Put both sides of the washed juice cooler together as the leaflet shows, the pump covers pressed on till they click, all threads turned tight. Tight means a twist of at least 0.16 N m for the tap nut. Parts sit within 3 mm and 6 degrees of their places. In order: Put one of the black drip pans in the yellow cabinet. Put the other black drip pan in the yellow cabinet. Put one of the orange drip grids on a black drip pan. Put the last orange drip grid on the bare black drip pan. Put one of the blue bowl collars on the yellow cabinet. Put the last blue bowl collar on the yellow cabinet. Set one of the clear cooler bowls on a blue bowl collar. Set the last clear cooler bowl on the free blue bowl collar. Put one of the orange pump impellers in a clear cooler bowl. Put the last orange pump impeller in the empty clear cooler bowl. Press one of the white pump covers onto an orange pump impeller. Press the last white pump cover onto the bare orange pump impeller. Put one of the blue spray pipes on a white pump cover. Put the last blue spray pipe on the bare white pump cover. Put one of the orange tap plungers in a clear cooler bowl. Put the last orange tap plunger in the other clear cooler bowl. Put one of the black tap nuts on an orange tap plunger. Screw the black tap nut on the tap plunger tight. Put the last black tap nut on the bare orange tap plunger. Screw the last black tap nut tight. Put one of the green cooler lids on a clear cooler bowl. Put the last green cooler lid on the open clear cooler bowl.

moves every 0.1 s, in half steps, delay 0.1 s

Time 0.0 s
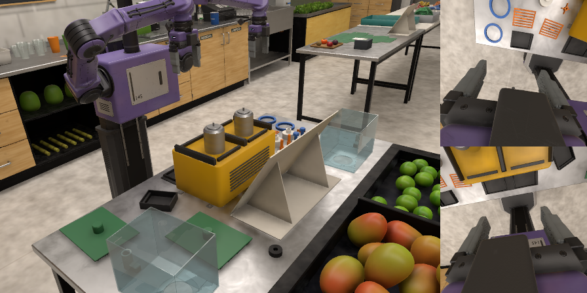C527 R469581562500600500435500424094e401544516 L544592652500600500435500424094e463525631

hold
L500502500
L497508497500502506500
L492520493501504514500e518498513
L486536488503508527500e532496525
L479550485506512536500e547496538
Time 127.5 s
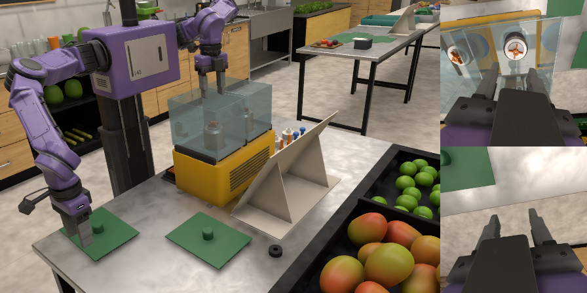C527 R406648421500600500576500435054e366563489 L493591526500600500415500447052e508535610

L584466604e556480604
L592478614e558490613
L597488618e555498616
L597496618e550506617
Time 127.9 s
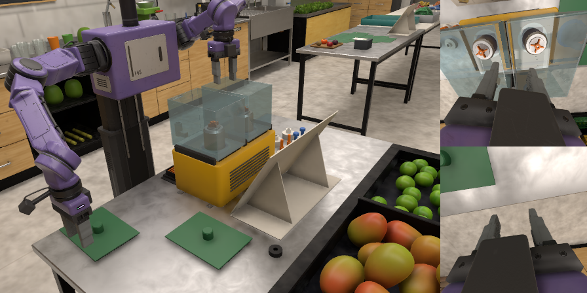C527 R406648421500600500576500435054e366563489 L506586541500600499415499447052e517532627

L598502619e544514617
L597508620e537520616
L595514619e530528613
L595524619e524534610
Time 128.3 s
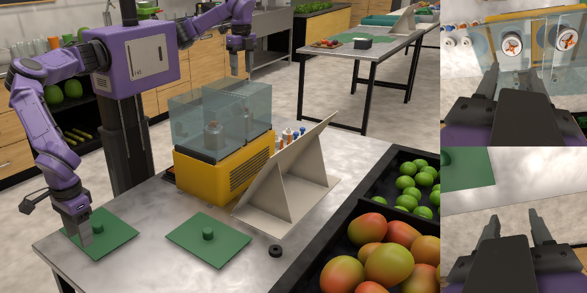C527 R406648421500600500576500435054e366563489 L521586559500600499415499447052e523535645

L595534616e519542606
L591548612e514548600
L587562607e511554594
L581580602e508558583
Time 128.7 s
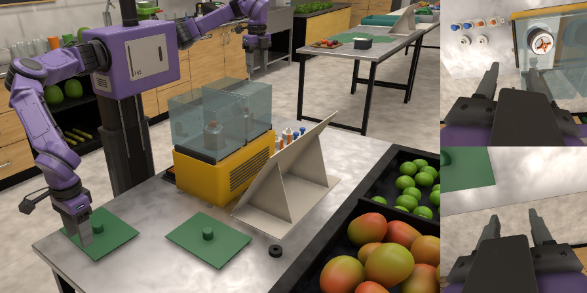C527 R406648421500600500576500435054e366563489 L536591576500600499415499447052e527542662

L575594594e504562575
L569606586
L565612580
L562614578
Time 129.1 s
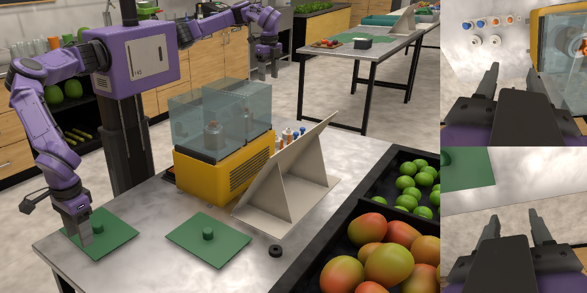C527 R406648421500600500576499435054e366563489 L548605590500600500415499447052e527551673

L561616576
L559618575
L559618575
L559618575e494544529
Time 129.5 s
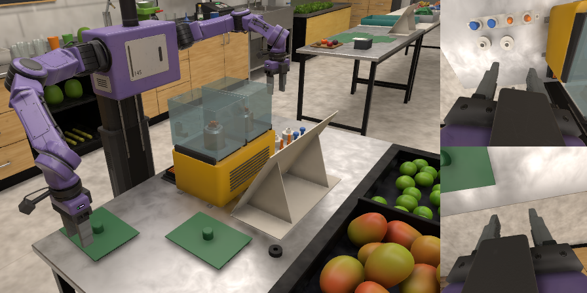C527 R406648421500600500576499435054e366563489 L558623602499600500415499447052e526559680

L558618574e493544526
L556620572e496544517
L556620570
L552616566
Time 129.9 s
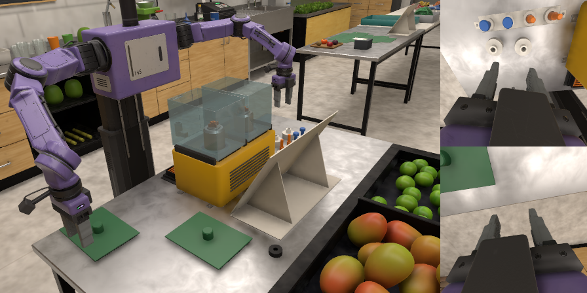C527 R406648421500600500576499435054e366563489 L567642613499600500415499447052e526565682

L545606558
L534590543
L523572528
L514548515
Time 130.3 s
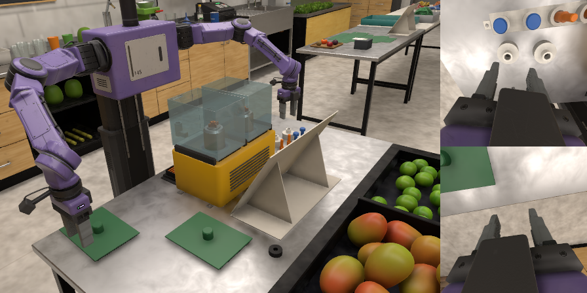C527 R406648421500600500576499435054e366563489 L574658622499600500415499447052e526569681

hold
L503510503
hold
hold
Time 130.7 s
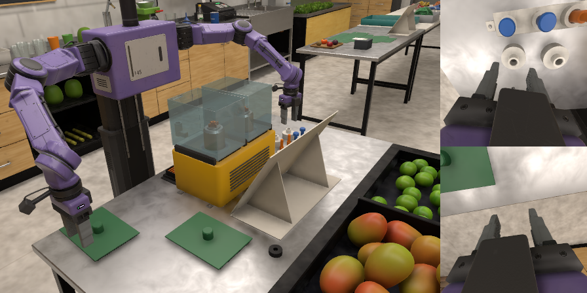C527 R406648421500600500576499435054e366563489 L575663623500600500415500447052e527570680

L500502500500500500488
L500510500
L500522500
L500540500
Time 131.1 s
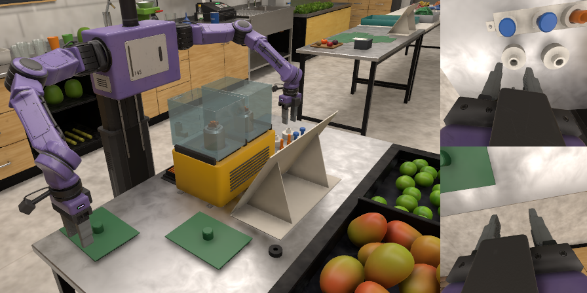C527 R406648421500600500576499435054e366563489 L575664623500600500415500447040e527571680

L500552500
L500554500
L500546500
L500536500
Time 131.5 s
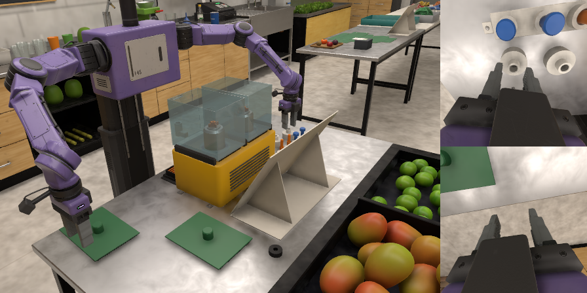C527 R406648421500600500576499435054e366563489 L575671623499600500415500447040e528573676

L500528500
L500518500
hold
hold
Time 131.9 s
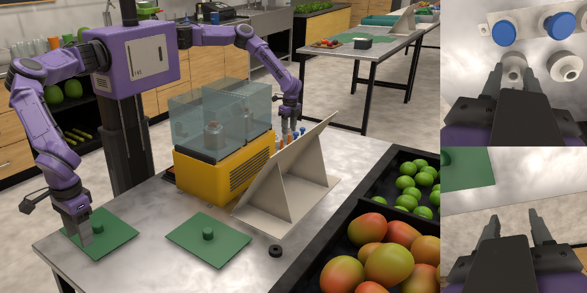C527 R406648421500600500576499435054e366563489 L575675623500600500415500447040e528574675

hold
hold
L500500500500502500460
hold
hold
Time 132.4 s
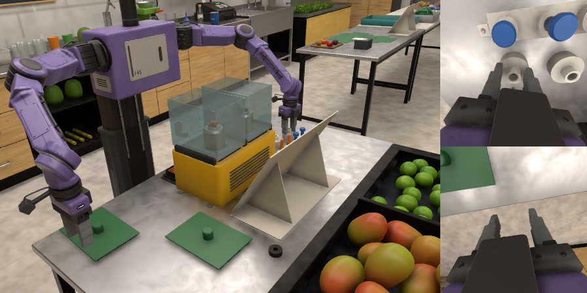C527 R406648421500600500576499435054e366563489 L575676623500600500415500447022e528574674

L500500500500500500500
L500490500e498502506
L498472499e497494513
L492444493e495482522
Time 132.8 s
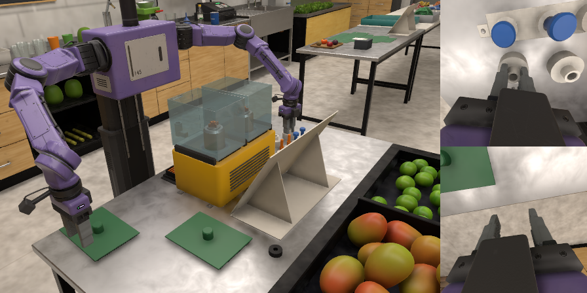C527 R406648421500600500576500435054e366563489 L575675623500600500415500447022e528574675

L484416481e491474532
L472392468
L463378455
L456370446
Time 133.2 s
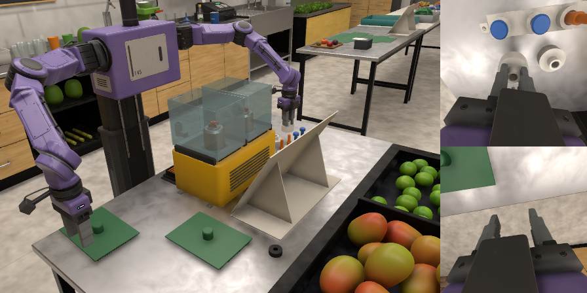C527 R406648421500600500576500435054e366563489 L572660619500600500415500447022e527570680

L453368441
L452366440
L450366438
L449366437e502460489
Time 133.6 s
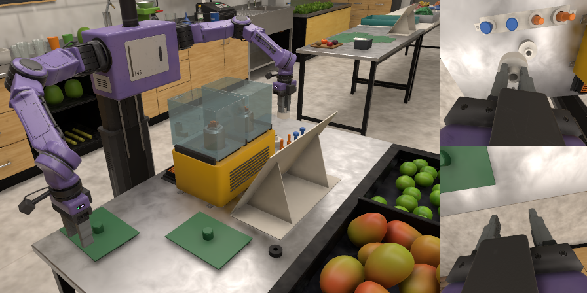C527 R406648421500600500576500435054e366563489 L565640610500600500415500447022e526563682

L447368436e503462484
L446370435e505460476
L446370435
L443372432
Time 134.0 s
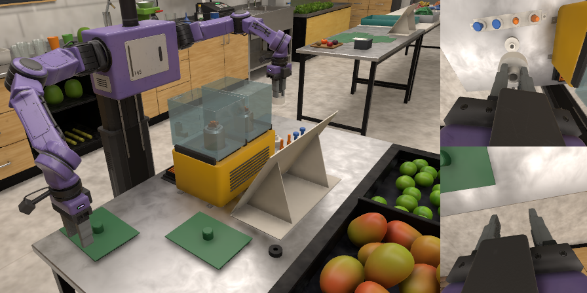C527 R406648421500600500576499435054e366563489 L556619600500600500415500447022e526557678

L441374431
L439376426
L436380424e500438439
L433386418e496438431
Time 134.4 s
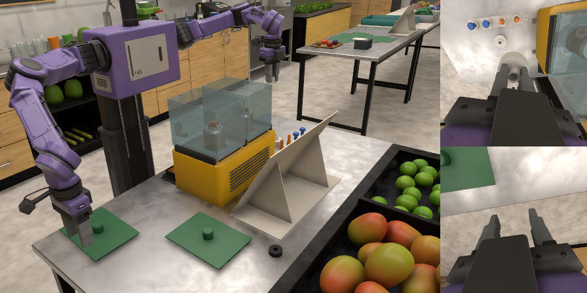C527 R406648421500600500576500435054e366563489 L547600589500600500415500447022e527547671

L428396415e493438425
L422412406e488438416
L416432398e486444409
L413462396e484456405
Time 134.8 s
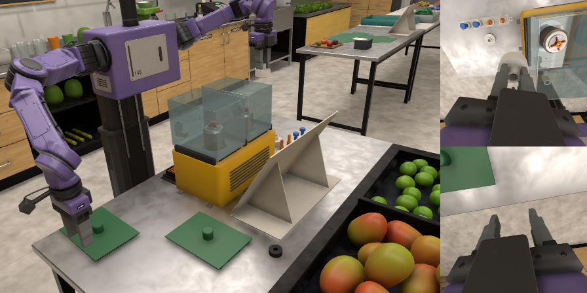C527 R406648421500600499576499435054e366563489 L535585575500600500415500447022e525538658

L414496397e488474407
L424534408e492494417
L438568422e500514429
L453592441e507530446
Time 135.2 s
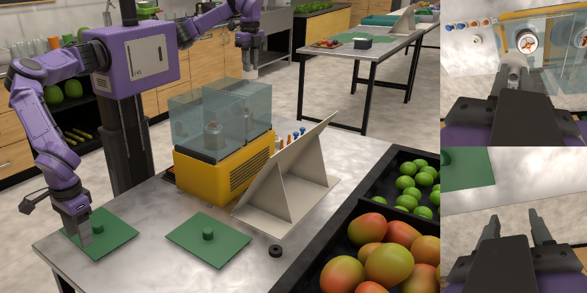C527 R406648421500600500576499435054e366563489 L523587560500600501415500447022e523535644

L469604463e511538462
L481600479e514542478
L491584489
L495560496
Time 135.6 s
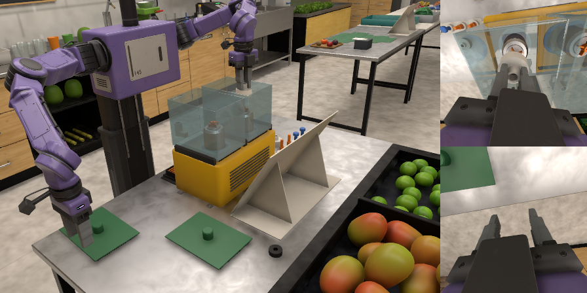C527 R406648421500600500576499435054e366563489 L518602555500600500415500447022e525541639

hold
hold
hold
hold
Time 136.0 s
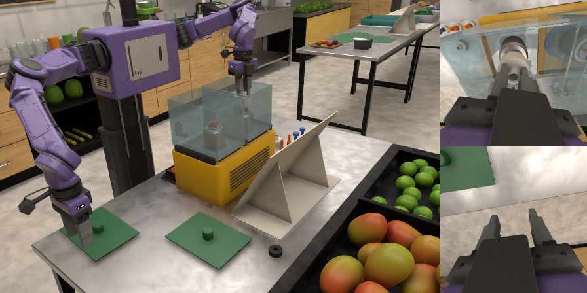C527 R406648421500600500576499435054e366563489 L518607555500600500415500447022e525542638

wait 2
L500502503
L499504502
L499508502
L500510500
L500512500
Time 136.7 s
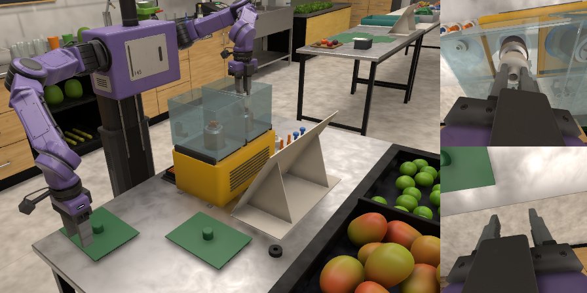C527 R406648421500600500576499435054e366563489 L518607555500600500415500447022e526543638

L500514500
L500514500
L500514500
L499514502
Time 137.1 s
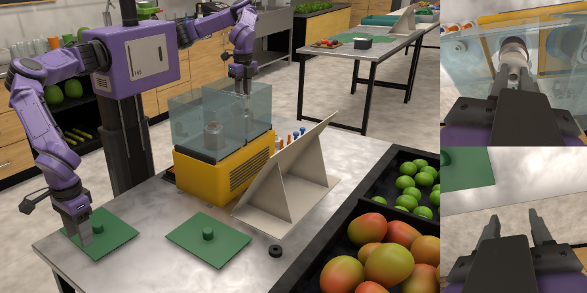C527 R406648421500600500576499435054e366563489 L518609555500600500415500447022e526543638

L499514502
L500514500
L502514501
L502514501
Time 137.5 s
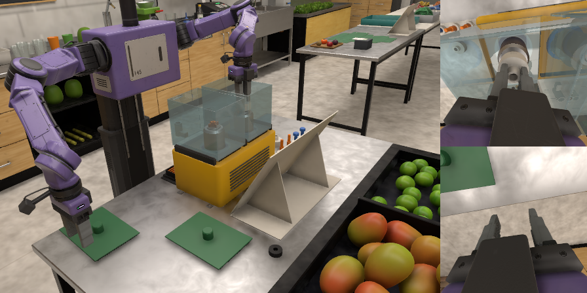C527 R406648421500600500576499435054e366563489 L518612555500600500415500447022e526544638

L500514500
L500514500
L500514500
L500514500
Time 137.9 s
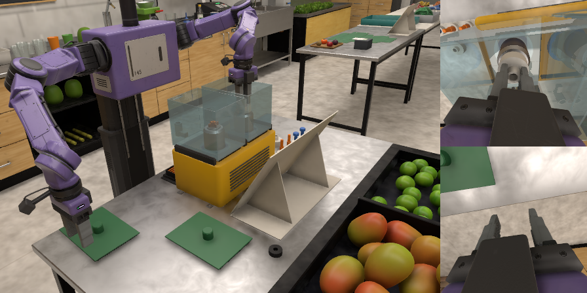C527 R406648421500600500576499435054e366563489 L518614555500600500415500447022e526545638

L499514502e504514501
L499520502
L500524500
L500528500
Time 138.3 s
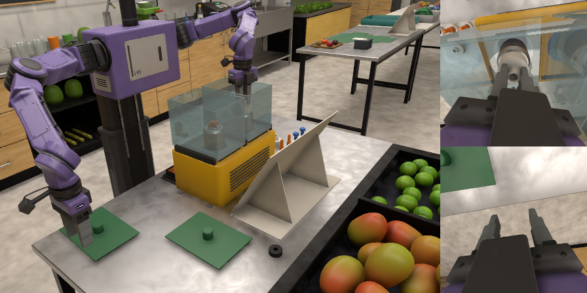C527 R406648421500600499576499435054e366563489 L518614555501600499415500447022e527546638

L499528502
L499528502
L501502498
L500502500
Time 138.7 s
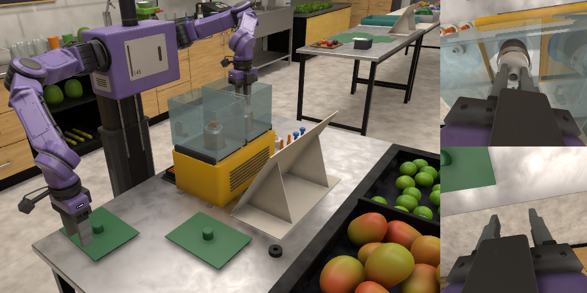C527 R406648421501600499576499435054e366563489 L518614555501600499415500447022e527546638

hold
hold
hold
hold
L499496502
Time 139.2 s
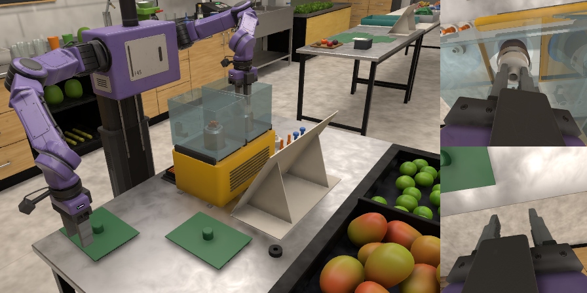C527 R406648421500600500576499435054e366563489 L518614555500600499415500447022e527546638

L499492502
hold
hold
hold
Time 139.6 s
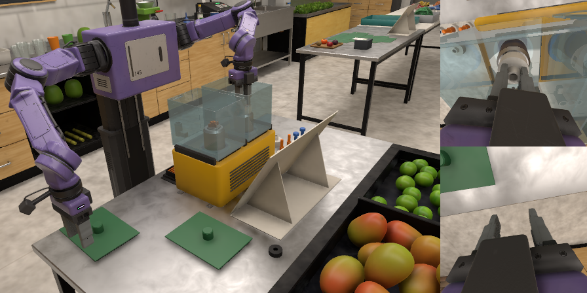C527 R406648421500600500576500435054e366563489 L518614555500600499415500447022e526545638

L499498502500500500500
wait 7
L499500502500500500518
hold
hold
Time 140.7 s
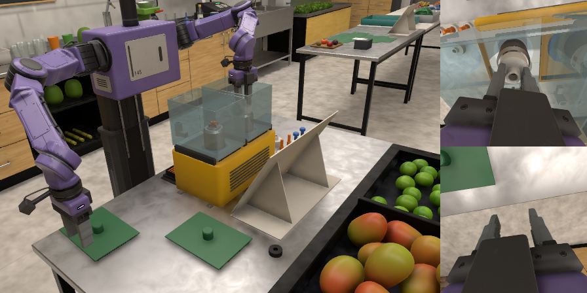C527 R406648421500600500576499435054e366563489 L518614555500600499415500447040e526545638

L500500500
hold
L500486500
L500466503502500501500
L500436503
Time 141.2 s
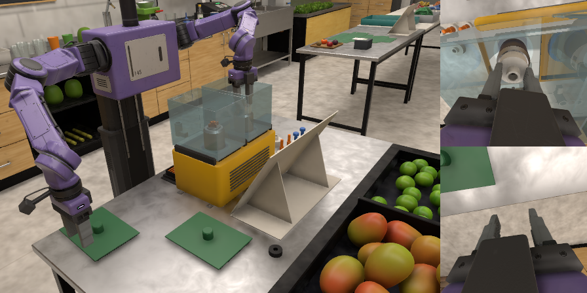C527 R406648421500600500576500435054e366563489 L518614555500600500415500447040e526545638

L502408501e486462507
L502394501e485458508
L502394501e485460508
L511408515
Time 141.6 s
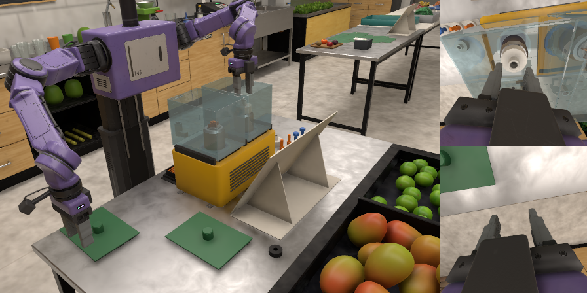C527 R406648421500600500576500435054e366563489 L518600555500600500415500447040e524538639

L524428531
L544448556
L565466580e508502576
L578490599e514520591
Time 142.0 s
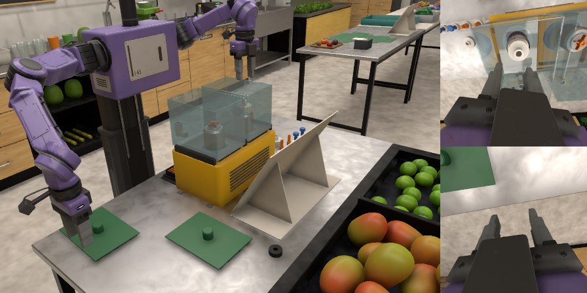C527 R406648421500600500576500435054e366563489 L522589560500600500415500447040e524535646

L586516609e514534600
L583544606e514546597
L577570601e512554590
L566594589e510562577
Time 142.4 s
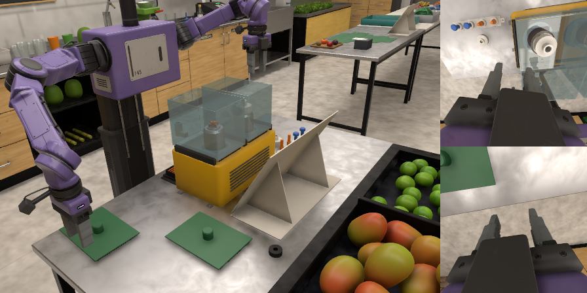C527 R406648421500600500576500435054e366563489 L536591576500600499415499447040e526541661

L557612578e508564567
L548624567e505564555
L540630558e505564544
L535634554
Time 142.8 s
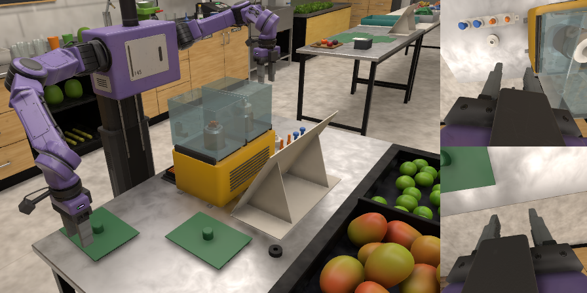C527 R406648421500600500576499435054e366563489 L545608588499600500415500447040e528551671

L534636553
L534638553500500500500
L535638551
L533636550
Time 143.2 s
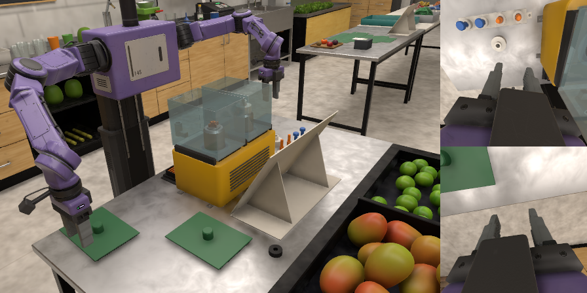C527 R406648421500600500576499435054e366563489 L550630596499600500415499447040e528560675

L533636547e502550507
L530628545
L525618538
L519598530
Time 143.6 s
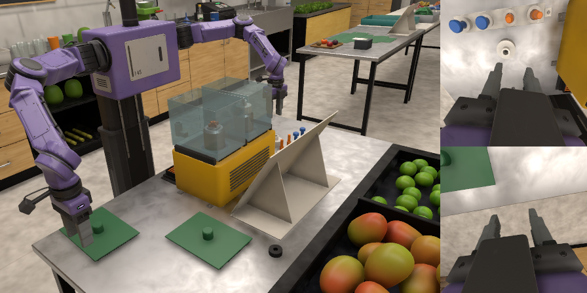C527 R406648421500600500576499435054e366563489 L556651603499600501415499447040e528566676

L513576519
L508550509
L503528505
hold
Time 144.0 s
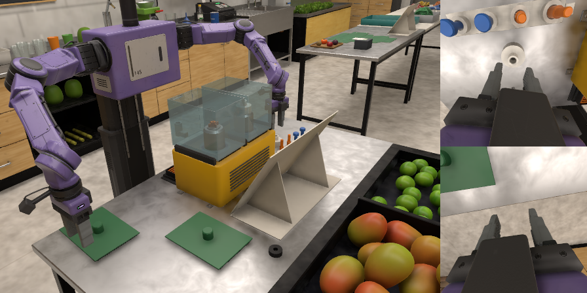C527 R406648421500600500576499435054e366563489 L558662606499600500415499447040e528569675

hold
hold
L498502499
L498510499
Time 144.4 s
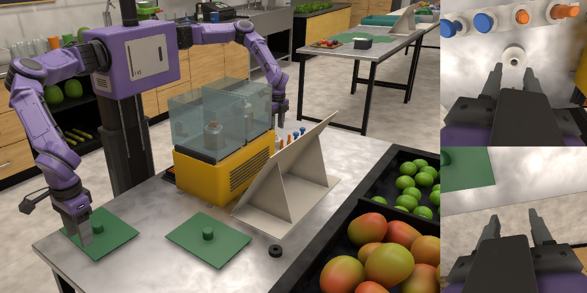C527 R406648421500600500576499435054e366563489 L558663607499600500415500447040e528569675

L500522497
L500538497
L500550500
L500550500
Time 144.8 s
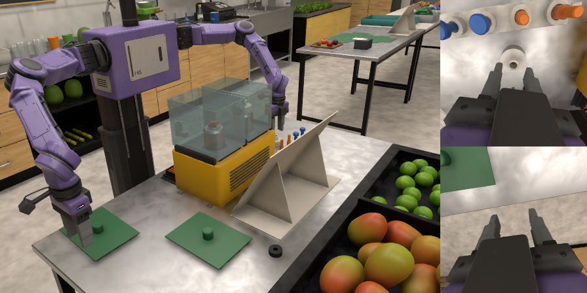C527 R406648421500600500576499435054e366563489 L558668606499600500415499447040e529571673

L500546500
L500536500e501520490
L500528500
L500518500
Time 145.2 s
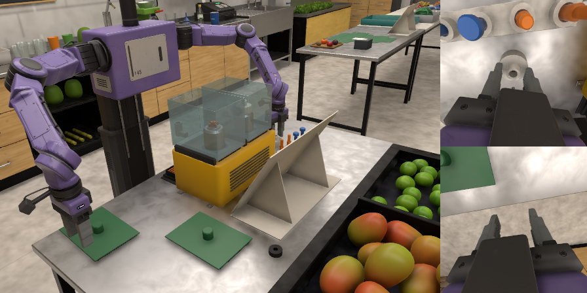C527 R406648421500600500576499435054e366563489 L558675606499600500415499447040e529574670

hold
hold
hold
hold
L499500502501500498460
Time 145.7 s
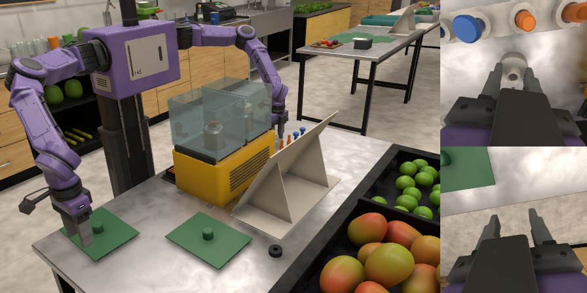C527 R406648421500600500576499435054e366563489 L558676606499600500415500447040e529575670

hold
hold
L500500500500500500500
L500490500
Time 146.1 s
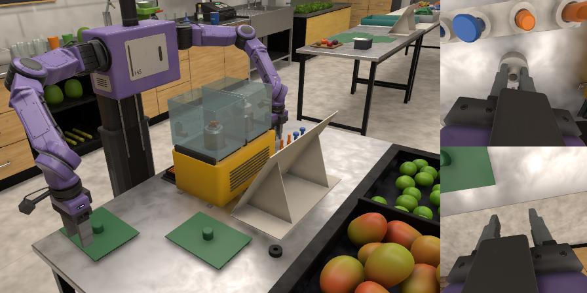C527 R406648421500600500576499435054e366563489 L558676606500600501415500447022e529574670

L500472500
L498444499
L498412496
L494386492
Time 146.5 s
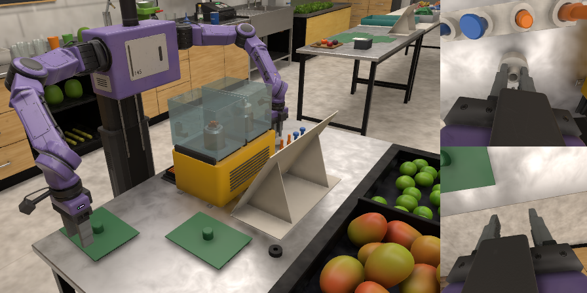C527 R406648421500600500576500435054e366563489 L557669606500600500415500447022e529571672

L492366488e489460538
L486358483
L483352477
L478352470
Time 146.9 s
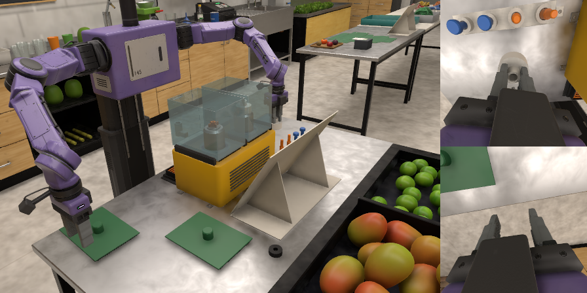C527 R406648421500600500576500435054e366563489 L556648604500600500415500447022e527565678

L473354464
L470356458
L467358453e501454480
L464360450e501450474
